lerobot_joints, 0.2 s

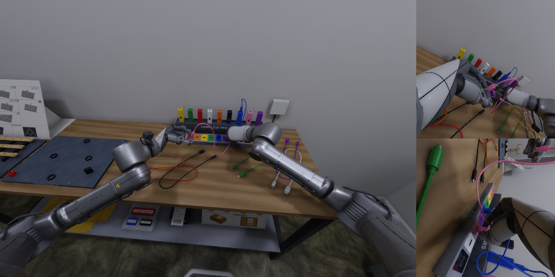R joints 39 36 -45 108 35 -47 -41, 718 -78 53, 77 -2 -64, 2 100 0, 2, tips 17 39 134, 17 65 135, 7 49 67, -11 46 60. L joints 18 47 -36 134 14 -43 115, 574 101 159, 24 -91 -34, -97 -26 0, 0, tips 18 -42 122, 20 -63 123, 7 -49 68, -11 -47 60. Torso joints 653. Base. Head 4 42. Camera 137 7 558, 74 5 -67, 7 -100 0
{"right_j1.pos": 38.6, "right_j2.pos": 36.1, "right_j3.pos": -44.7, "right_j4.pos": 107.8, "right_j5.pos": 34.7, "right_j6.pos": -47.5, "right_j7.pos": -41.1, "right_grip.pos": 2, "right_thumb_x.pos": 16.6, "right_thumb_y.pos": 38.6, "right_thumb_z.pos": 134.1, "right_index_x.pos": 16.8, "right_index_y.pos": 64.9, "right_index_z.pos": 135.2, "right_middle_x.pos": 7.3, "right_middle_y.pos": 48.6, "right_middle_z.pos": 67.5, "right_ring_x.pos": -10.6, "right_ring_y.pos": 46.4, "right_ring_z.pos": 60.4, "left_j1.pos": 18.0, "left_j2.pos": 47.2, "left_j3.pos": -35.6, "left_j4.pos": 133.7, "left_j5.pos": 13.8, "left_j6.pos": -43.0, "left_j7.pos": 115.4, "left_grip.pos": 0, "left_thumb_x.pos": 18.3, "left_thumb_y.pos": -42.0, "left_thumb_z.pos": 122.1, "left_index_x.pos": 20.1, "left_index_y.pos": -63.0, "left_index_z.pos": 123.0, "left_middle_x.pos": 7.2, "left_middle_y.pos": -48.6, "left_middle_z.pos": 67.7, "left_ring_x.pos": -11.0, "left_ring_y.pos": -47.1, "left_ring_z.pos": 60.1, "t1.pos": 652.8, "forward.pos": 0.0, "left.pos": 0.0, "turn_left.pos": 0.0, "pan.pos": 4.2, "tilt.pos": 42.2}

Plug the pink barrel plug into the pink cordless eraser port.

{"right_j1.pos": 38.8, "right_j2.pos": 36.2, "right_j3.pos": -44.7, "right_j4.pos": 107.8, "right_j5.pos": 35.0, "right_j6.pos": -47.7, "right_j7.pos": -41.0, "right_grip.pos": 0, "right_thumb_x.pos": 16.6, "right_thumb_y.pos": 43.6, "right_thumb_z.pos": 131.1, "right_index_x.pos": 17.8, "right_index_y.pos": 57.9, "right_index_z.pos": 132.2, "right_middle_x.pos": 7.3, "right_middle_y.pos": 47.6, "right_middle_z.pos": 71.5, "right_ring_x.pos": -10.6, "right_ring_y.pos": 43.5, "right_ring_z.pos": 67.4, "left_j1.pos": 18.1, "left_j2.pos": 47.2, "left_j3.pos": -35.6, "left_j4.pos": 133.6, "left_j5.pos": 13.8, "left_j6.pos": -43.0, "left_j7.pos": 115.4, "left_grip.pos": 0, "left_thumb_x.pos": 22.2, "left_thumb_y.pos": -56.9, "left_thumb_z.pos": 115.4, "left_index_x.pos": 21.8, "left_index_y.pos": -49.0, "left_index_z.pos": 116.0, "left_middle_x.pos": 7.2, "left_middle_y.pos": -48.1, "left_middle_z.pos": 67.4, "left_ring_x.pos": -11.0, "left_ring_y.pos": -47.2, "left_ring_z.pos": 60.2, "t1.pos": 652.5, "forward.pos": 0.0, "left.pos": 0.0, "turn_left.pos": 0.0, "pan.pos": 4.2, "tilt.pos": 42.2}
